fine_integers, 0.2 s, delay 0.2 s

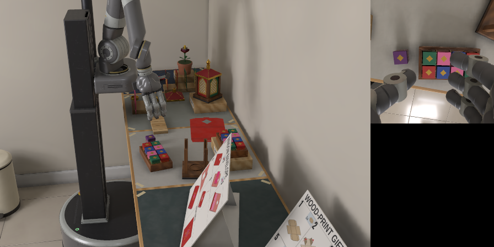R 228 -344 205, 17 -2 -99, 22 -97 6, 44, tips 0 -35 176, 30 32 178, 0 33 178, -30 33 178. Base. Camera 159 -2230 1087, 10 89 -45, 99 -11 0
22762,-34391,20460,30665,3577,2581,4418,0,-3472,17592,3034,3201,17817,0,3277,17826,-3034,3274,17821,0,0,0

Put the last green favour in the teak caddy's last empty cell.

done
